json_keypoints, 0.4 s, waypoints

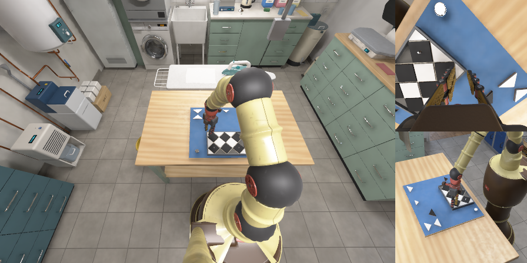R 568 111 951, 0 0 -100, 71 71 0, 32. Base. Camera 47 193 1809, 51 0 -86, 0 -100 0
{"arm": {"points": [568.2, 110.7, 1070.9, 549.8, 92.3, 950.9, 586.5, 128.8, 950.8]}, "base": [0.0, 0.0, 0.000]}

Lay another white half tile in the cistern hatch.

{"arm": {"points": [676.1, 148.7, 1080.7, 647.5, 135.0, 960.8, 704.7, 161.6, 960.7]}}
